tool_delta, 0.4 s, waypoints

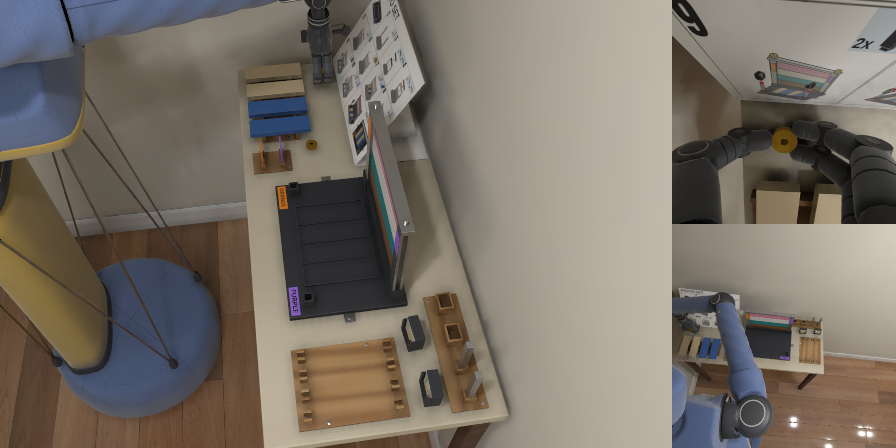R -43 1203 1401, 1 100 0, 14 0 -99, 20, tips 0 -24 159, 15 19 160, -15 18 160. Base. Camera 2066, 0 81 58, 100 0 0

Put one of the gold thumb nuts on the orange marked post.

R502507468500501497483t500505497i500495499m500496499 B500500500
